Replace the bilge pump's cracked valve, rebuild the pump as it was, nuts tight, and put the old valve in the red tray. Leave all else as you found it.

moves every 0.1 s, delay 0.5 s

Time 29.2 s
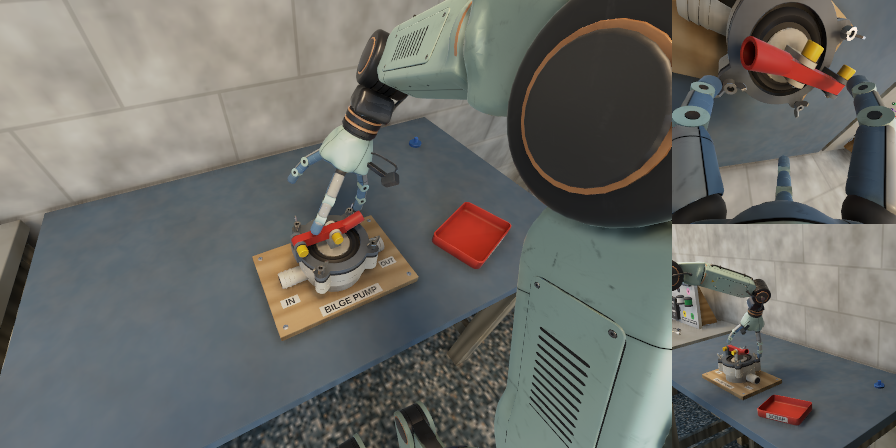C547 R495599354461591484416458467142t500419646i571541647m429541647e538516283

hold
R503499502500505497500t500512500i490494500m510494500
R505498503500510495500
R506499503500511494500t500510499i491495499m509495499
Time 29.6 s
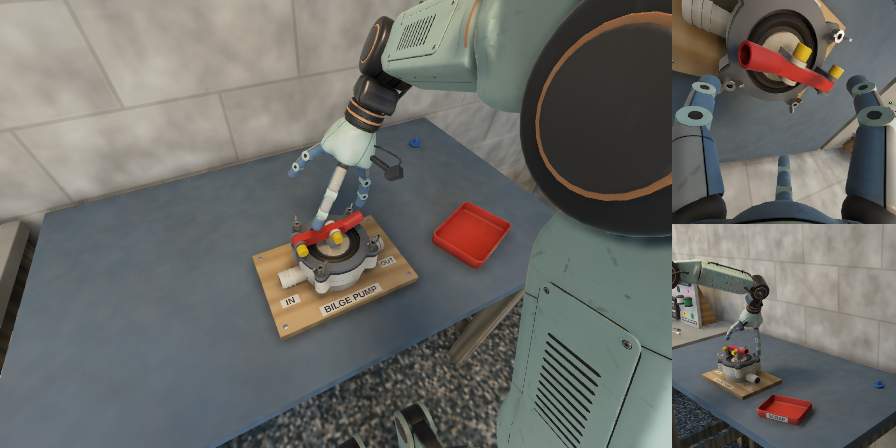C547 R496595353461591485415458467142t500418647i571541647m429541647e539515280

R507501503500511493500t500507499i491495499m509495499
R506502503500512493500t500506500i490494500m510494500
R506502503500512494500t500506500i489494500m511494500
R506502503500512494500t500506500i489494500m511494500
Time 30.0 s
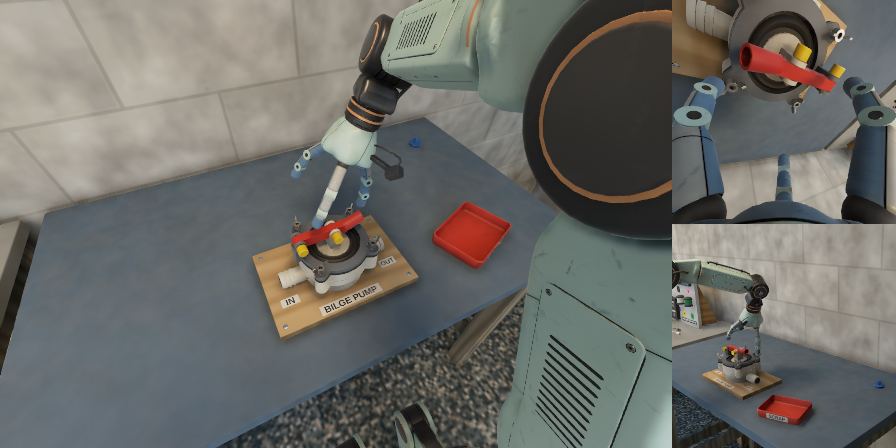C547 R496595353463592487413460471134t500425647i565537647m435537647e539515280

R506502503500512493500t500507500i490494500m510494500
R506503503499511493500t500508500i490494500m510494500
R506503503499511493500t500509500i490494500m510494500
R506503503500512493500t500509500i490494500m510494500
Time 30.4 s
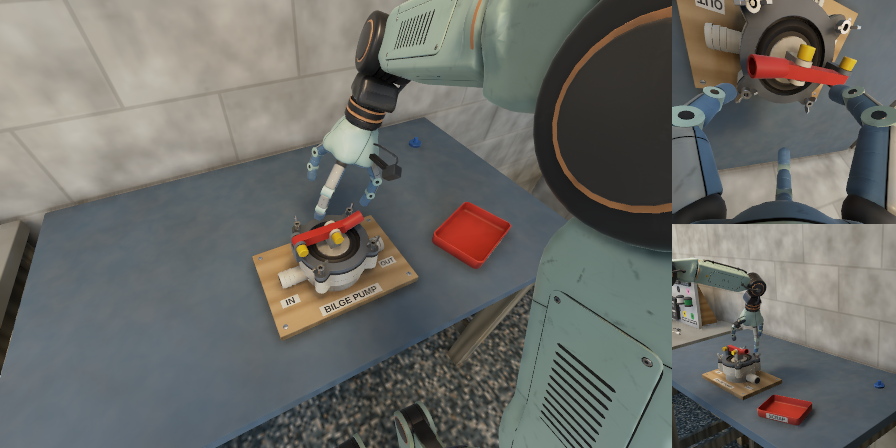C547 R499595355469595492406468485112t500434647i555531646m445531646e539514278

R506503503500512494500t500509500i490494500m510494500
R505504503500511494500t500511500i496498500m504498500
R505504503500511493500t500512500i495497500m504498500
R505504503500511493500t500512500m504498500
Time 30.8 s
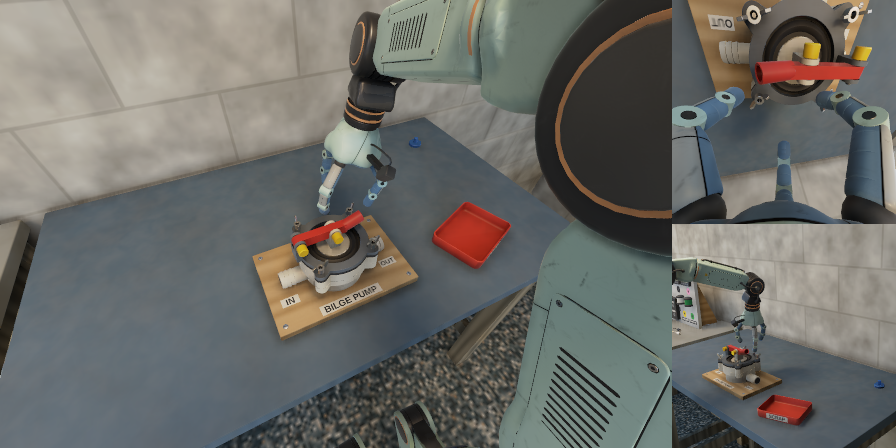C547 R502597356479598496402479505084t500444647i540523647m459523647e539514277

R505505503500512493500t500503499i494497498m506496498
R504506502500512494500t500514496i479488492m521488492
R502506501500510494500t500506499i494496499m506497499
R501504501500506496500t500517495i484490493m516491493
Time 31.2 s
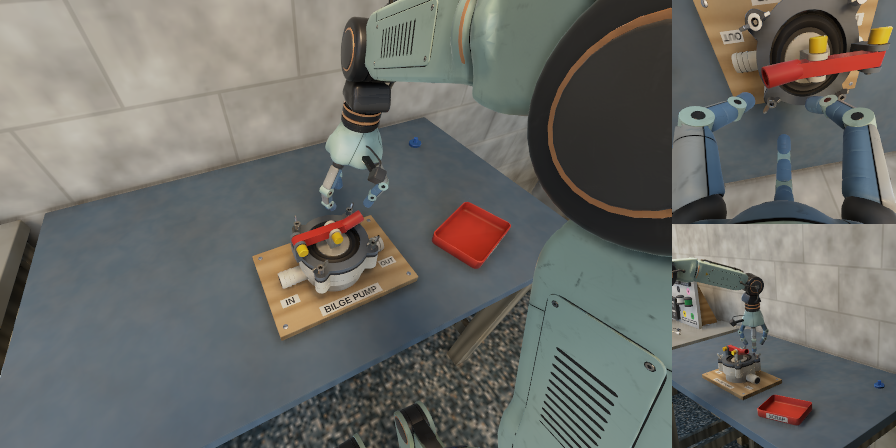C547 R505598358488599499403489522061t500457647i531518647m469518647e538514278

Rt500496502i511506504m489506504
hold
hold
Rt500497501
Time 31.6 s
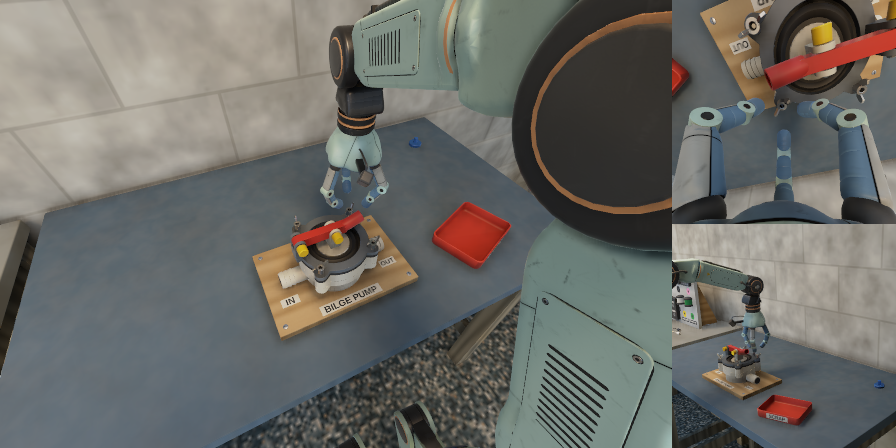C547 R507600359498600500408498539032t500470645i518510643m482510643e537515279

hold
Ri501501500
hold
R500502500500501500500t500506500i495497500m505497500
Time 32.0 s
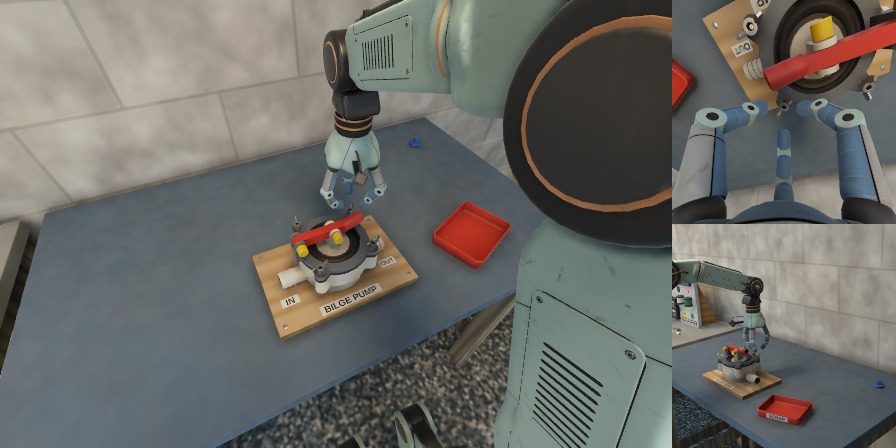C547 R507601359501600500409500542042t500469646i524514646m476514646e537516280

R500508500500505500500t500512500i490494500m510494500
R500514500500509501500t500512500i490494500m510494500
R500516500500508501500t500512500i489494500m511494500
R500515500t500502499i497499499m503499499
R500509500t500505498i493496497m507496497
R500503500t500501500i499499500m501499500
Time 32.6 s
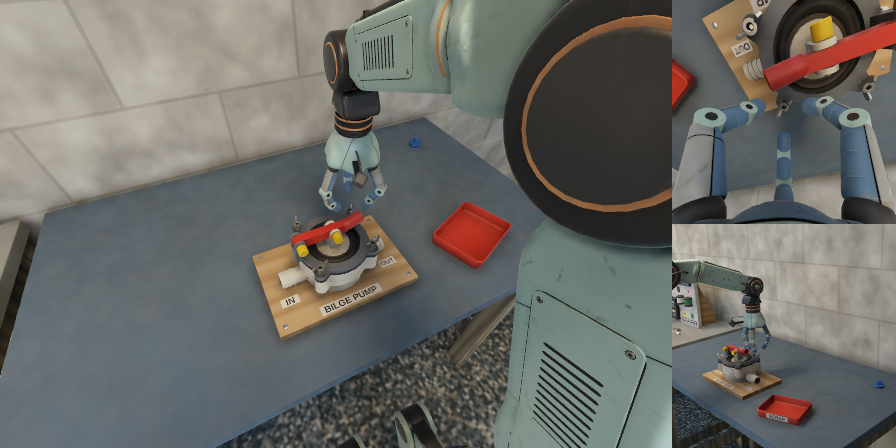C547 R507601359500600500409500542045t500469647i527515647m473515647e537516280

Rt500504499i495497498m505497498
Rt500504499i495497498m505497498
hold
hold
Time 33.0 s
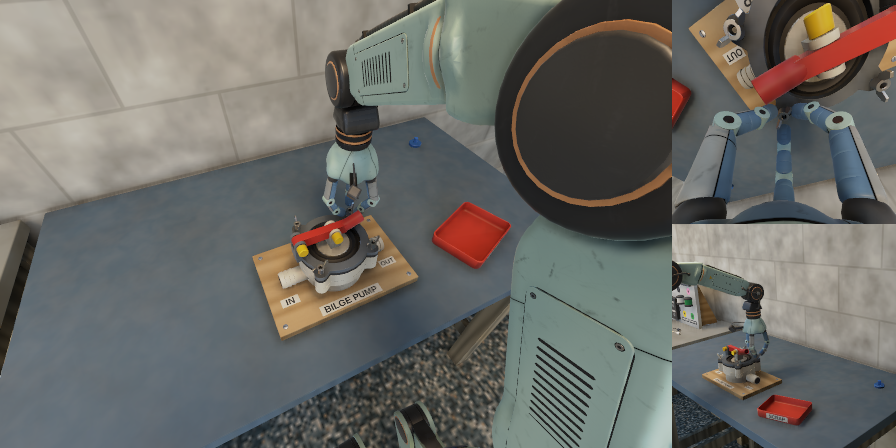C547 R507608359500600500414500551019t500483646i515509647m485509647e536516282

hold
Rm503497499
hold
Rt500503499i498497499
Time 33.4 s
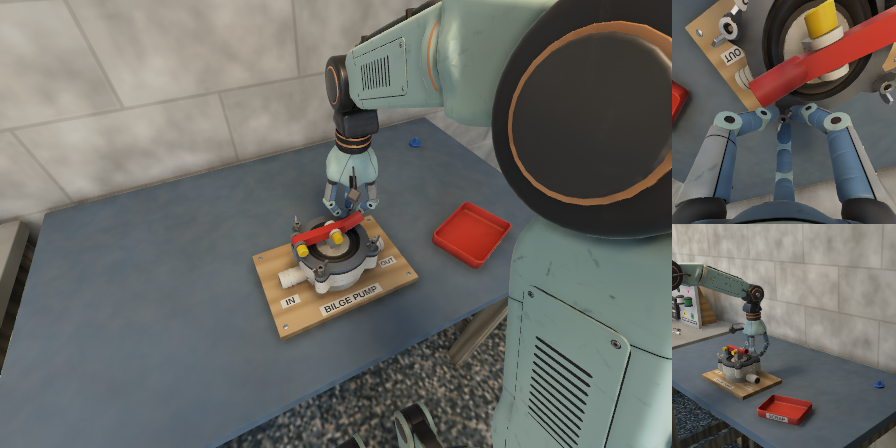C547 R507609359500600500414500551012t500486645i512507645m488508645e536516282

Rm503496498
hold
R500498500500494500500t500504499
R500496500500488500500
R500492500500488500500t500504498
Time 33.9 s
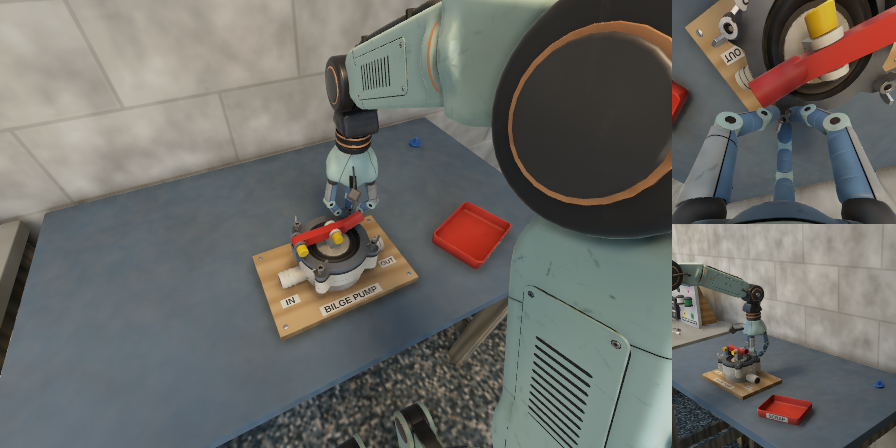C547 R507609359500600500414500551011t500486646i511507645m489508645e536516282

R500491502500492499500
R498496512
R496503524
R495511535
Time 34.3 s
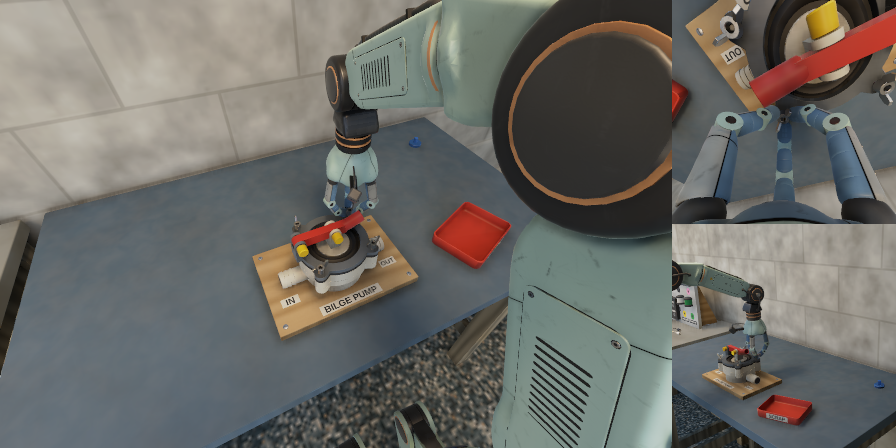C547 R507608359500600500412500548011t500486646i511507645m489507645e536516282

R494519542500502501500
R494524544
R494527543501502500500
R494530540501502500500
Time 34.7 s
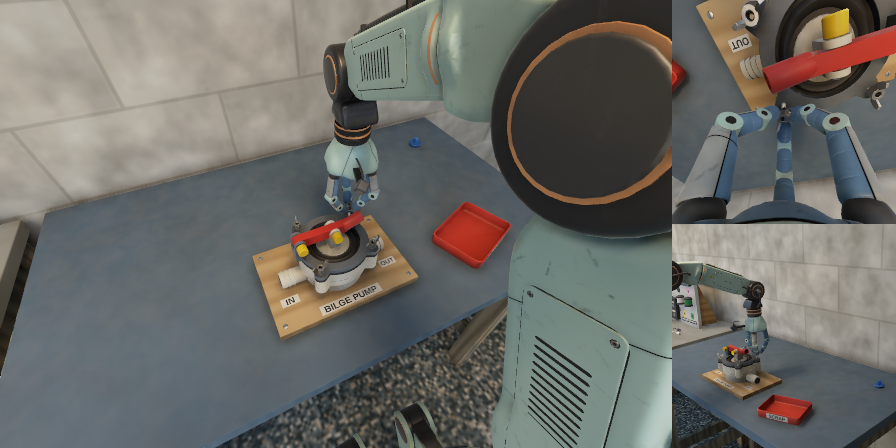C547 R507605361500600500407500536011t500486646i511507645m489507645e536517283

R495533537501502500500
R496534529501502500500
R497534521
R498527511501501500500
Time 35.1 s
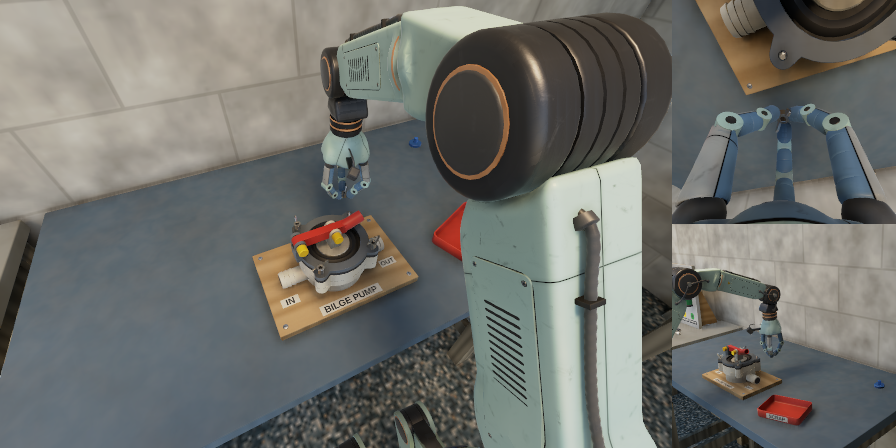C547 R505613378500600499408500538011t500486646i511507645m489507645e531526299

R499518504
R500508500
hold
R500500500t500505498m502495499
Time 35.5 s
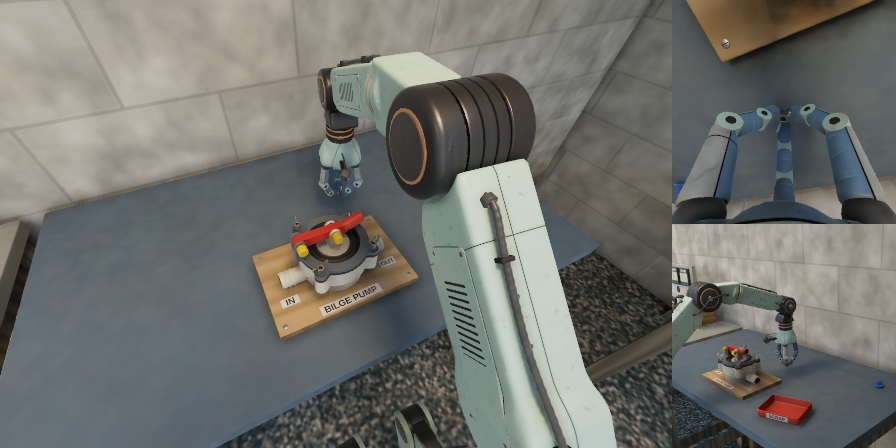C547 R502627394500600499409501541011t500486646i511507645m489507645e528541314

hold
hold
hold
Rt500503499i499499500m501498499
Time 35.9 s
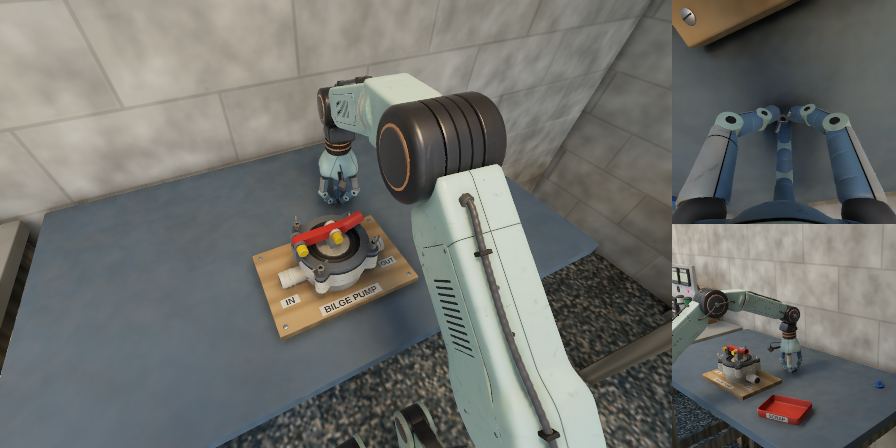C547 R502635397500600500409501541011t500486646i511507645m489507645e527545318

Rt500501500i500500501m500501500
Rt500498500i502501500m498501500
R500499500t500496500i504502500m496502500
R500492500t500489500i510505500m489505500
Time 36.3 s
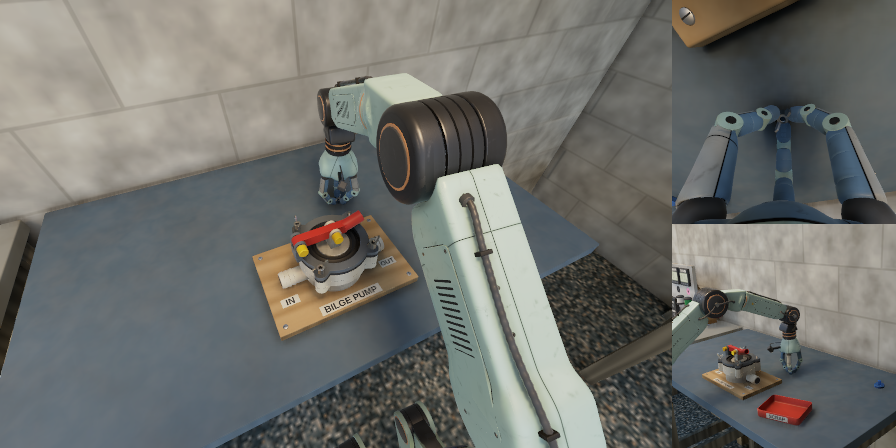C547 R502635397500600500409500541011t500486646i511507645m488506646e527545318

R501482498500501500500t500484500i514508501m486508501
R503471491500502500500t500488500
R505464483500504500500
R507462474500505500500i504502500
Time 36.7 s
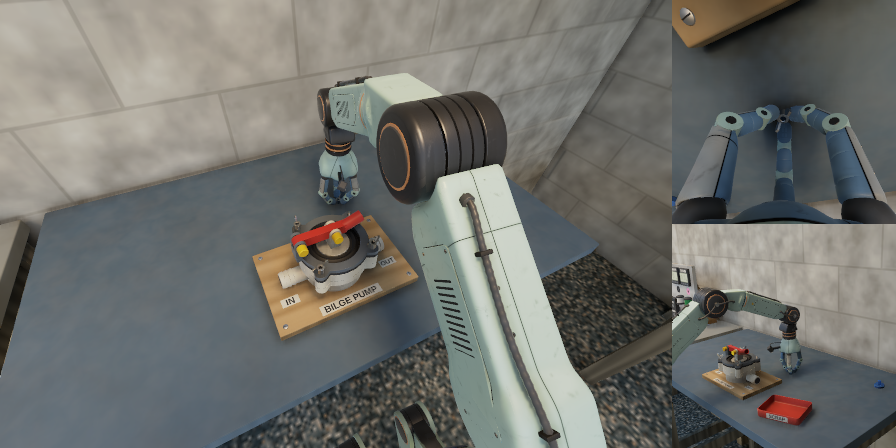C547 R502635397500600500409500541012t500485646i511507646m488508646e527545318

R508464468500504500500
R509466463499504500500i501500500
R510469461499505500500
R511471460499505500500
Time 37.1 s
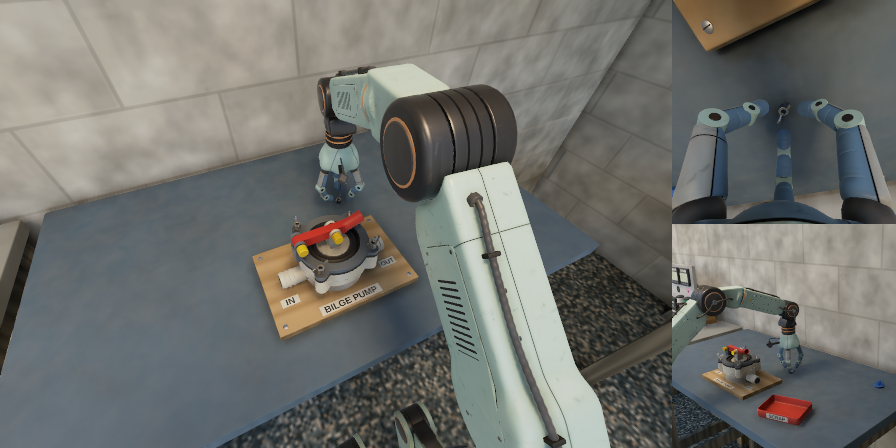C547 R502628395500600500410500543042t500470646i524514646m475514647e528542315

R511473459499505500500
R511476458499505500500
R512479456499505500500
R512483455499504500500
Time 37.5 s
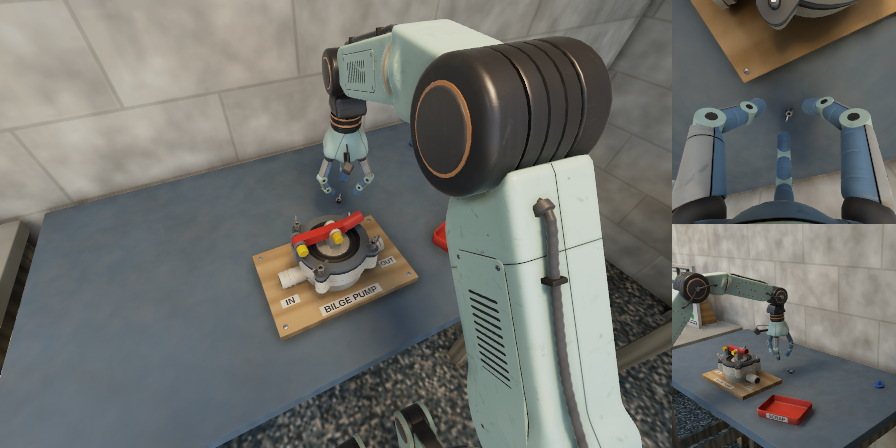C547 R506612382500600501413500549047t500468646i527516646m473516647e531528301

R512487454499504500500
R511498457499505500500
R510509462499504500500
R506515476499503499500
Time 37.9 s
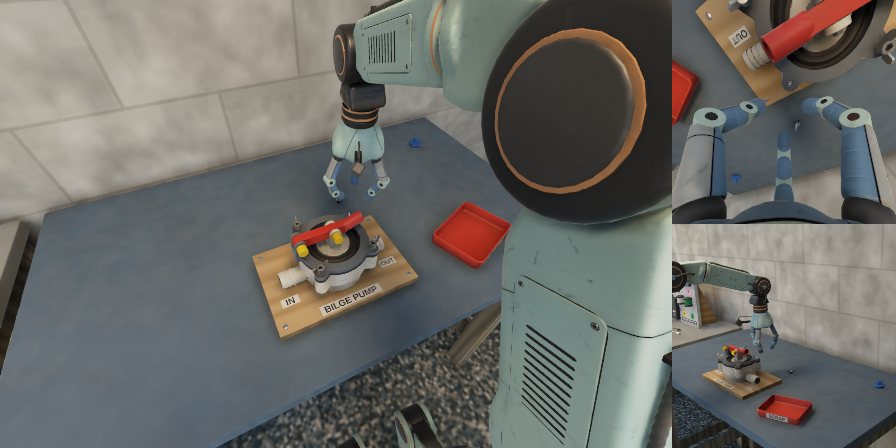C547 R511600364500600501417499556047t500468646i528516646m473516647e537516282

R503516489499502499500
R501511497
R500504500
hold
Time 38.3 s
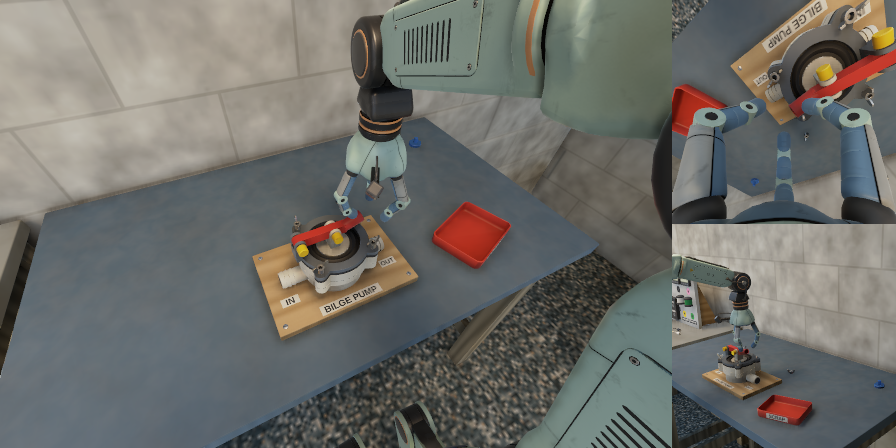C547 R516595344499600501421499561047t500468646i528516646m473516647e543510264

hold
hold
R500507501500507500500t500511500i490494500m511494499
R500515501500512501500
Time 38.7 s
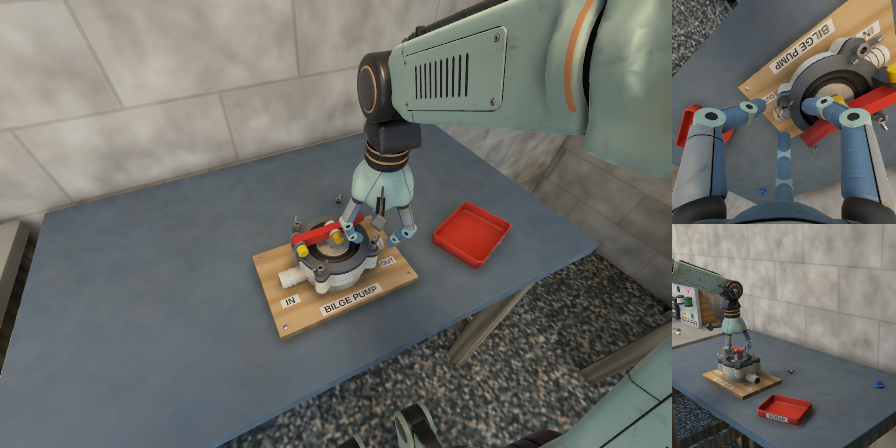C547 R518601337500600500423500564047t500468646i528516646m473516647e544509259

R499518501500510501500t500512500i490494500m511494500
R499516500500505500500t500509500i492496500m507496500
R500509500t500504499i495497498m504497498
Rt500504500i496498500m504498500
R500500500t500502499i498498499m503498499
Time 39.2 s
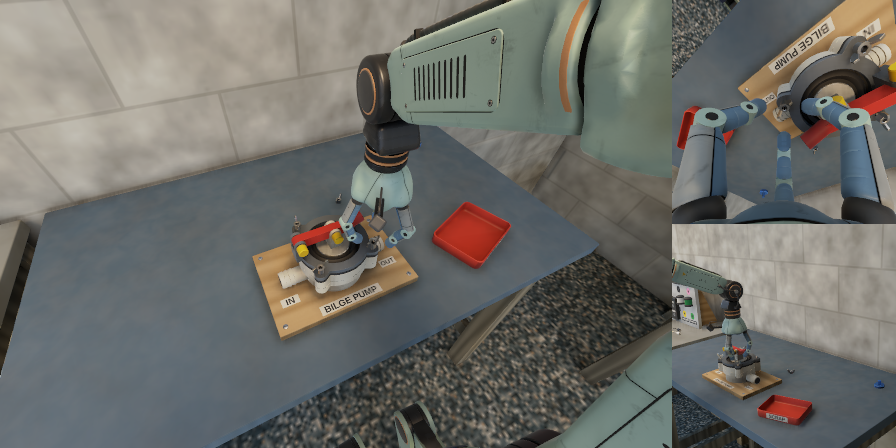C547 R518602337500600500426500567043t500471647i526515647m475515647e544509260

Rt500504499i495497498m506496498
Ri495497497
Rt500504499i495497498
Rt500504498i497497499
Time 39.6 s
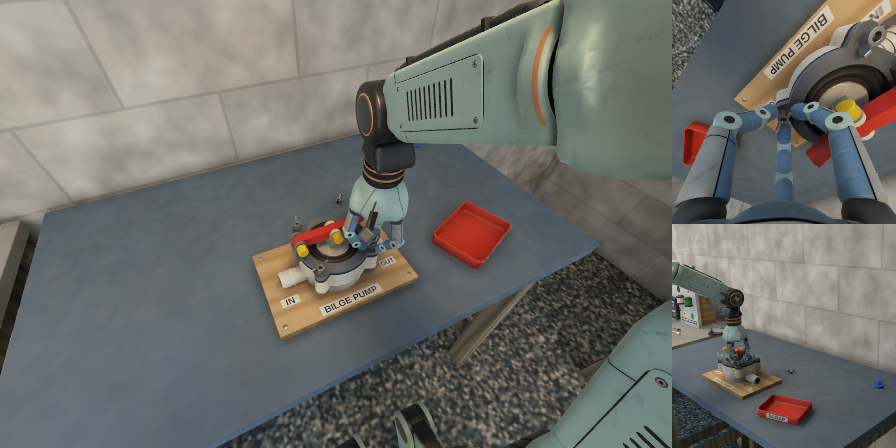C547 R518608337500600500432500573017t500484646i515509646m486508646e543510262

Rt500505498
hold
Rm504496498
hold
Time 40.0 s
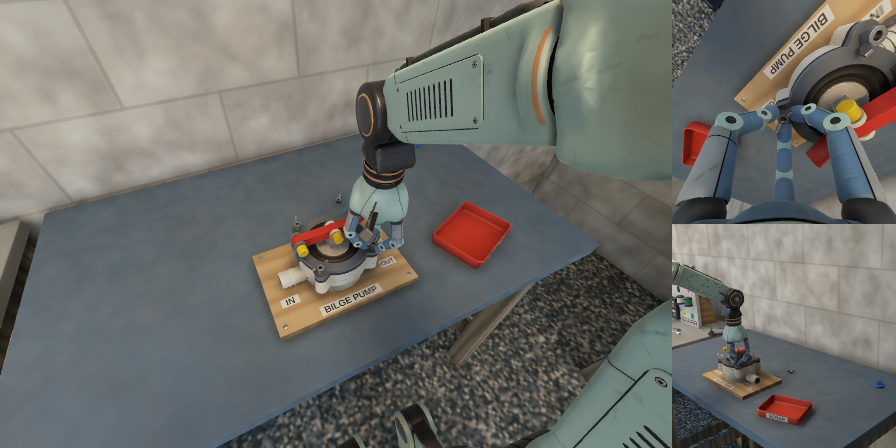C547 R518609337500600500432500573012t500486646i512507645m489507646e543510262

R500500500500499500500
R500498500500493500500
R500495500500488500500
R500489500500489500500
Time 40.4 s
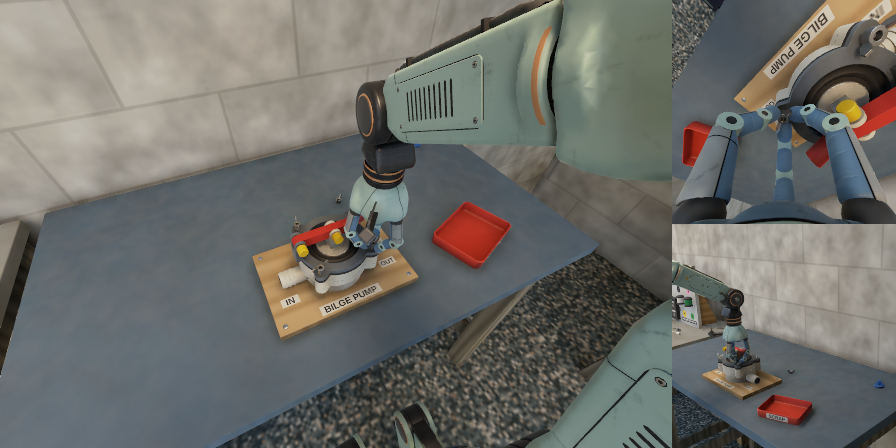C547 R518608337500600500432500573011t500486646i511507646m489507646e543510262

R498482501500492500500
R492471507i498496498m503496498
R483467515
R473478524500501500500
R465493532
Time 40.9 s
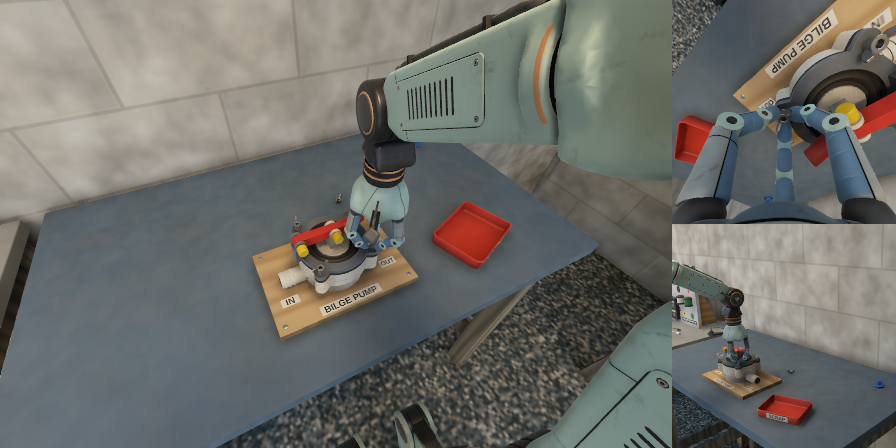C547 R518608337500600500427500568011t500486646i511507646m489507646e543510262

R461507535
R461516534500501500500
R464523532
R466528530501501501500
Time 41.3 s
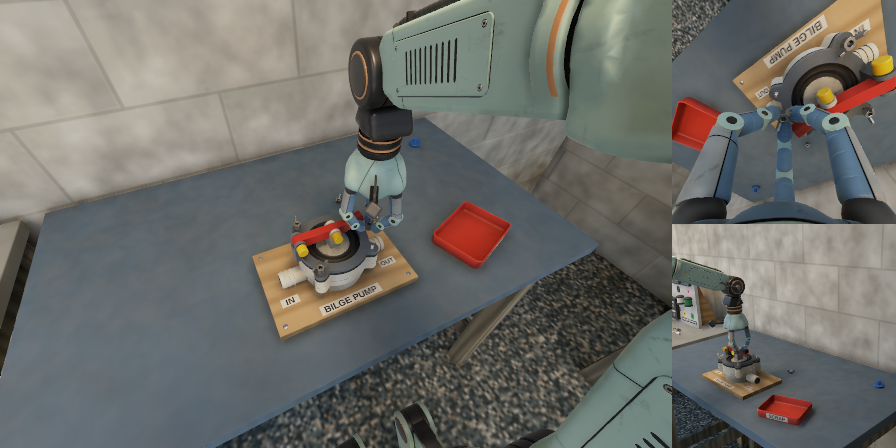C547 R515598340500600500421500561011t500486646i511507645m489507646e543510262

R468532529
R469536527i499497499m502495498
R473540525
R476543522501501501500
